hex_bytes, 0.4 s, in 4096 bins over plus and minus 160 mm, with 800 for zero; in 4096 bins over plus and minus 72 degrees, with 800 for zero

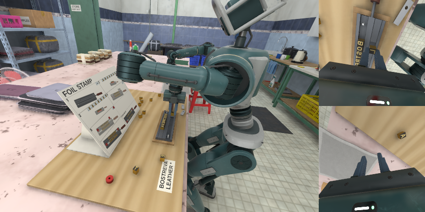R 100 379 1094, 0 100 0, -80 0 -61, 32. L 97 404 674, 0 100 1, 98 0 -19, 17. Base. Camera 480, 3 48 88, 100 -6 0

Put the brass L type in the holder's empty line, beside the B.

800800800800800800B557FE8008FA80A7F7800EAD800800800
